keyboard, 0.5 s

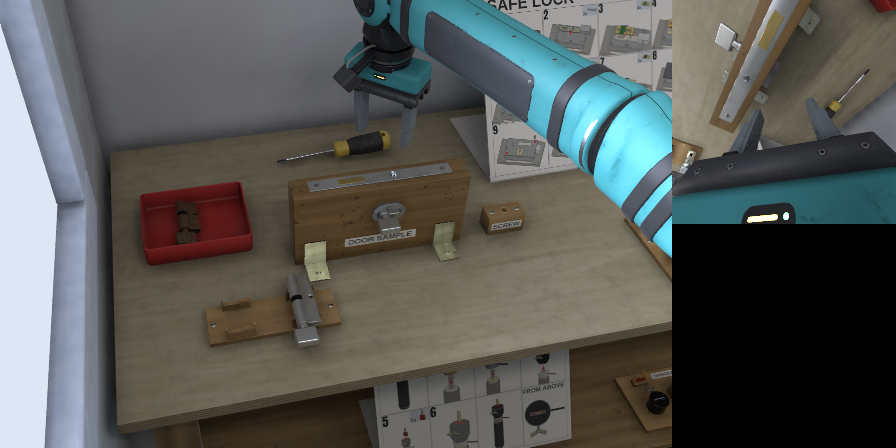R 82 633 888, 2 100 6, -87 -1 48, 60. Base. Camera 800, 1 68 73, 100 -2 0

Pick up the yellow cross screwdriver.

> a9 w37 i3 q57
